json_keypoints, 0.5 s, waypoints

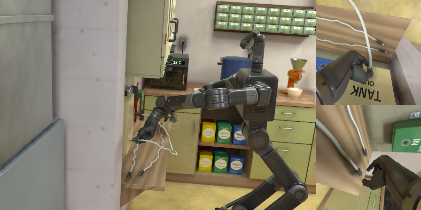R 524 -415 48, -6 -68 -73, 100 -10 0, 16, tips 15 25 125, 15 69 126, 7 43 74, -10 40 66, -21 39 60. L 616 350 173, 72 58 -38, 10 46 88, 3, tips 16 -34 124, 17 -60 125, 6 -45 63, -10 -44 56, -22 -42 50. Base. Camera 457 2012 794, 4 -97 -25, -100 -6 6
{"right": {"points": [531.5, -334.3, 135.7, 506.1, -413.8, 47.6, 542.0, -417.2, 47.8], "thumb": [15.0, 25.1, 124.5], "index": [15.0, 69.1, 125.6], "middle": [6.5, 43.1, 73.9], "ring": [-10.0, 40.1, 65.9], "little": [-21.5, 38.7, 59.6]}, "left": {"points": [530.1, 280.3, 219.3, 617.2, 355.6, 183.5, 615.0, 344.7, 162.9], "thumb": [15.7, -34.2, 123.7], "index": [17.1, -60.1, 125.2], "middle": [6.1, -45.1, 62.7], "ring": [-10.3, -43.6, 55.9], "little": [-22.1, -42.3, 50.3]}, "base": [0.0, 0.0, 0.000]}

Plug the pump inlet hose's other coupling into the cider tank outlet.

{"right": {"points": [531.6, -334.3, 135.7, 506.0, -413.8, 47.5, 542.3, -417.3, 47.7], "thumb": [15.2, 25.5, 123.8], "index": [15.7, 68.0, 126.7], "middle": [6.5, 43.2, 73.9], "ring": [-10.3, 40.2, 65.7], "little": [-21.2, 38.7, 59.7]}, "left": {"points": [547.2, 293.9, 239.1, 633.5, 363.3, 191.8, 629.1, 354.1, 174.6], "thumb": [20.8, -62.5, 111.5], "index": [21.9, -29.2, 109.3], "middle": [6.8, -45.1, 62.6], "ring": [-10.4, -43.6, 56.1], "little": [-22.3, -42.3, 50.0]}, "base": [0.0, 0.3, 0.000]}
